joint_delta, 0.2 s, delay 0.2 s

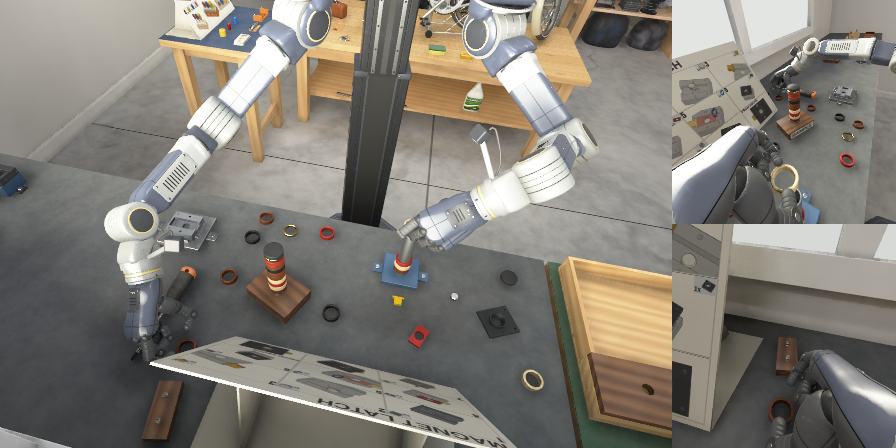R joints 43 58 -48 38 73 -50 -5, 686 -377 31, 13 50 -86, 97 -25 0, 26, tips 17 19 106, 17 75 107, 6 43 74, -10 40 66, -22 39 60. L joints 33 64 -63 80 93 -78 -5, 492 32 169, -40 -31 -86, -61 79 0, 18, tips 17 -23 107, 17 -69 108, 6 -44 64, -10 -43 57, -22 -42 52. Torso joints 606. Base. Camera 953 -118 703, -65 1 -76, -4 100 5

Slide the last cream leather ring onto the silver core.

R500500500501500500500501t500500500i500499500m500500500r500500500l501500500 L511481494503503487473497t499500499i500503499m500500501r500500500l501501500 B500500500
